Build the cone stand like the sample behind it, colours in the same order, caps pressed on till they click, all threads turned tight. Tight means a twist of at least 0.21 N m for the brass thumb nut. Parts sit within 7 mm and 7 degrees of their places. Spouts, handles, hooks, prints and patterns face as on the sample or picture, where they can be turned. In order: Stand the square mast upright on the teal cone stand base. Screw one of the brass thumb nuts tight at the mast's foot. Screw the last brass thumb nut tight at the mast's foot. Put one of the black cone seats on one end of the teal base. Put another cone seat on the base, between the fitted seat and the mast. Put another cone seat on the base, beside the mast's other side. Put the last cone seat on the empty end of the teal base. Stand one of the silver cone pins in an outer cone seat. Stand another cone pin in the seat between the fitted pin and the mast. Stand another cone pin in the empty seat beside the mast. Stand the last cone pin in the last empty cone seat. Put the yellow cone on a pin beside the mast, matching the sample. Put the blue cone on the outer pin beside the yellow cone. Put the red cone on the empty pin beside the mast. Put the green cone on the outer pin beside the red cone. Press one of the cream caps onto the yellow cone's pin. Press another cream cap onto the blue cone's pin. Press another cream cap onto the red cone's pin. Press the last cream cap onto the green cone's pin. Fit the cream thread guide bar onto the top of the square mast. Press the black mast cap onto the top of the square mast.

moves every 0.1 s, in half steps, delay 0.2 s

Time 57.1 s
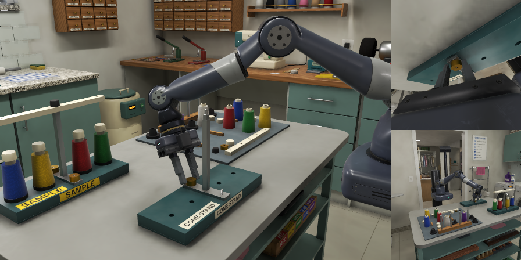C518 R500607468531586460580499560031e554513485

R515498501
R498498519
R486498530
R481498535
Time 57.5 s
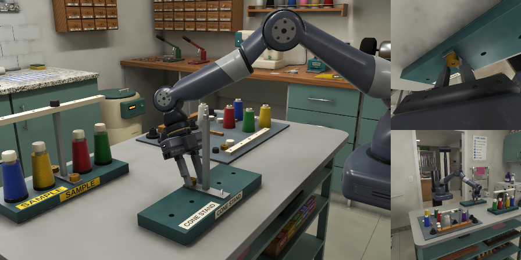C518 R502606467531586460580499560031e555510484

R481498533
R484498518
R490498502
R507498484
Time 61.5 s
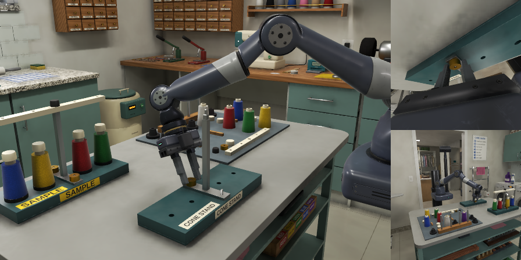C518 R499607470531586460580499560031e554513486

R502498500500500500469
hold
hold
hold
R502498501500504500500
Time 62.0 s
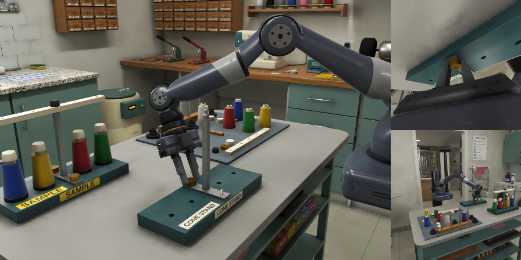C518 R499607470531586460580499560027e554513486

R500500502500514502500
R500500502500524502500
R500500502500534500500
R500500500500538500500
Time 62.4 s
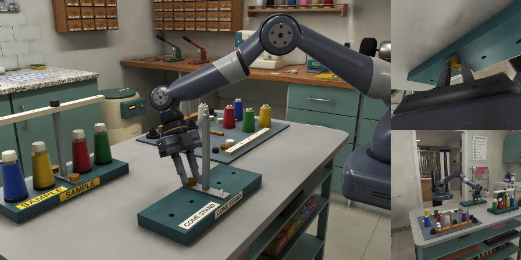C518 R499607470529586459582499557027e554512486

R500500500500540500500
R500500500500540500500
R500500500500540500500
R500500500500542500500
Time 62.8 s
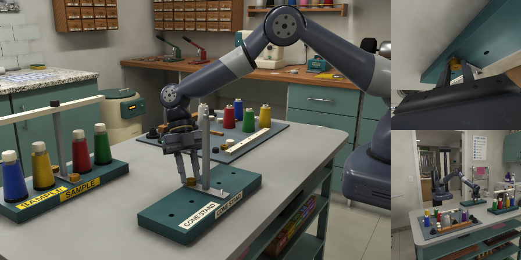C518 R499607470516586452595499530026e558506489

R500500500500542500500
R500500500502538500500
R500498500502528500500
R500498500500516500500
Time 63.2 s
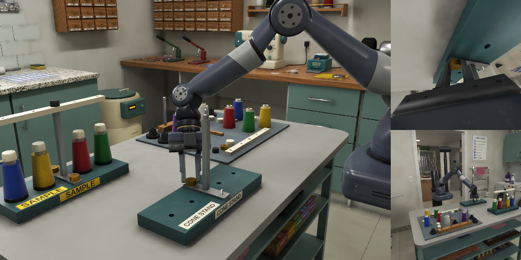C518 R499607470503586449600499505027e561501490

R500498500
hold
hold
R501498498500510500500
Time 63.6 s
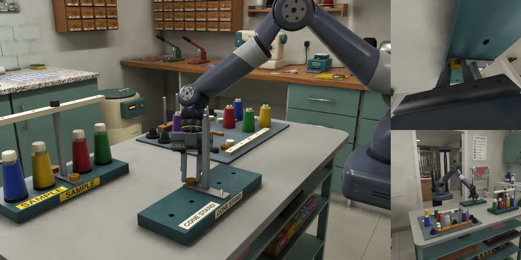C518 R499607470497587450600499492027e562499489

R501498498500522500500
R501498498498530500500
R502498500498532500500
R502498501500526500500
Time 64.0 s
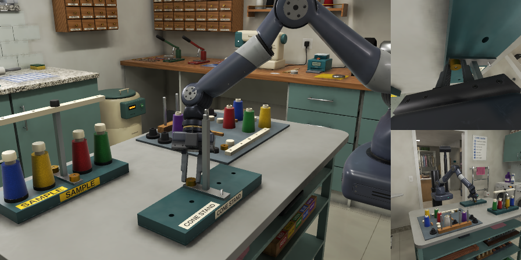C518 R499607469491587451598499481027e563497489

R502498501500518500500
R504498501500512500500
hold
hold
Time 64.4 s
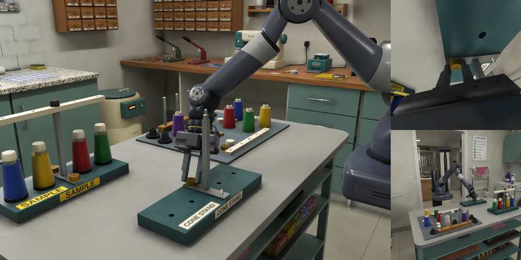C518 R499607469483586452594499466026e565494489

R504498501500504498510
R504498501500504498509
R502498501500502500500
hold
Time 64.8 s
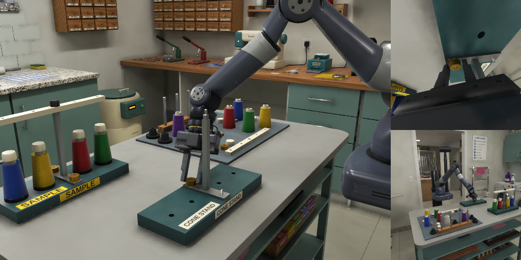C518 R499607469483586452593499464035e566494489

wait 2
R505480505
R509464514502498500500
R519462547510492498500
R531468579515486494500
